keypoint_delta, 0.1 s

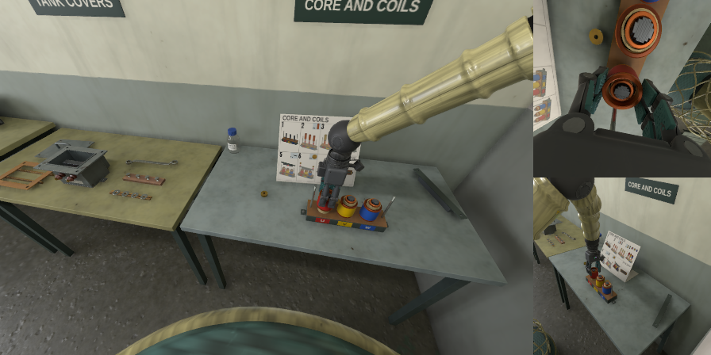R 204 531 476, -1 100 0, -19 0 -98, 55. Base. Camera 641, 0 68 73, 100 0 0

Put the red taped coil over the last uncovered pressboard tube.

R499516500500500496501501505 B500500500
